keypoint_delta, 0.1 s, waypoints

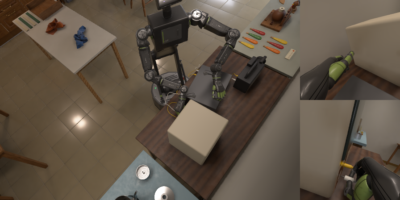R 63 1473 640, 16 88 -45, -65 -25 -72, 1, tips 18 35 106, 19 56 107, 6 45 62, -10 43 56, -22 42 50. L 299 1343 727, -29 88 -38, -40 25 88, 0, tips 64 -96 80, 23 -80 104, 5 -84 111, -13 -78 106, -32 -68 91. Base. Camera 1501, -12 87 48, 99 14 0

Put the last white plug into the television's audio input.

R499502497498499498504501505t502513494i503487492m500500500r500500500l501499501 L500500500t500500500i500500500m500500500r500500500l501501500
